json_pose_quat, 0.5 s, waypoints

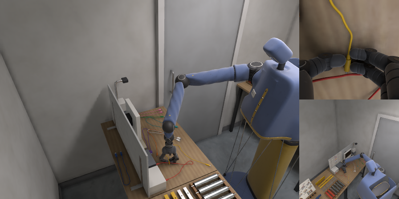R 773 75 2, -2 5 -100, -100 -5 2, 6, tips 0 -18 158, 15 10 160, -15 12 160. Base. Camera 956 1218 1389, -3 -83 -56, -100 6 -3
{"arm": {"position": [0.773, 0.075, 0.002], "rotation": [0.009, -0.726, 0.688, 0.025], "gripper": 0.006, "thumb": [0.000, -0.018, 0.158], "index": [0.015, 0.010, 0.160], "middle": [-0.015, 0.012, 0.160]}, "base": [0.000, 0.000, 0.000]}

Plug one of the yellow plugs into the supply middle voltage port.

{"arm": {"position": [0.773, 0.075, 0.000], "rotation": [0.008, -0.726, 0.687, 0.026], "gripper": 0.000, "thumb": [0.000, -0.008, 0.154], "index": [0.015, 0.002, 0.157], "middle": [-0.015, 0.004, 0.156]}}
